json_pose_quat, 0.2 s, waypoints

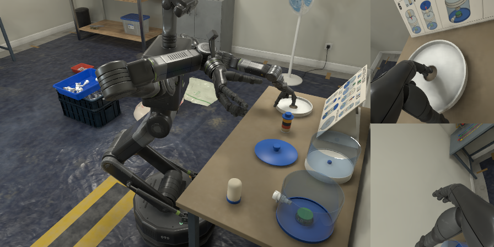R 374 -465 531, 95 -28 -16, -31 -92 -22, 96, tips 15 -12 123, 21 106 124, 4 106 125, -13 107 122, -28 104 102. L 597 347 37, -6 -4 -100, -91 -41 7, 96, tips 15 12 123, 23 -105 125, 7 -106 126, -10 -40 66, -21 -39 60. Base. Camera 348 -1226 940, -18 81 -56, 98 20 -3
{"right": {"position": [0.374, -0.465, 0.531], "rotation": [0.021, 0.735, -0.194, 0.649], "gripper": 0.096, "thumb": [0.015, -0.012, 0.123], "index": [0.021, 0.106, 0.124], "middle": [0.004, 0.106, 0.125], "ring": [-0.013, 0.107, 0.122], "little": [-0.028, 0.104, 0.102]}, "left": {"position": [0.597, 0.347, 0.037], "rotation": [0.032, 0.841, -0.540, -0.016], "gripper": 0.096, "thumb": [0.015, 0.012, 0.123], "index": [0.023, -0.105, 0.125], "middle": [0.007, -0.106, 0.126], "ring": [-0.010, -0.040, 0.066], "little": [-0.021, -0.039, 0.060]}, "base": [0.000, 0.000, 0.000]}

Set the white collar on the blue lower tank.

{"right": {"rotation": [0.021, 0.734, -0.194, 0.650]}, "left": {"position": [0.597, 0.347, 0.019], "rotation": [0.031, 0.841, -0.539, -0.015], "thumb": [0.015, 0.011, 0.123], "index": [0.023, -0.106, 0.125], "middle": [0.007, -0.105, 0.125], "ring": [-0.010, -0.040, 0.067]}}
